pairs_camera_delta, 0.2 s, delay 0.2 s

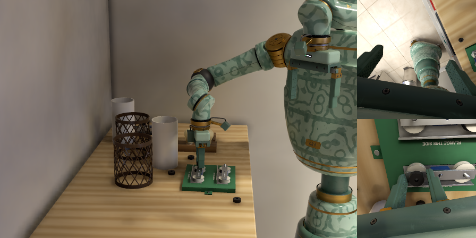R 74 146 1821, 0 96 28, 10 28 -96, 34. L 325 -51 1305, 0 96 28, -64 -21 74, 110. Base. Camera 1593, 0 -96 -28

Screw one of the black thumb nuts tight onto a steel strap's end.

R: position x=+0 y=-1 z=+0 rotation rx=+0.1 ry=-51.5 rz=-14.9 | L: position x=+0 y=+0 z=+0 | base forward=+0 left=+0 turn_left=+0.0
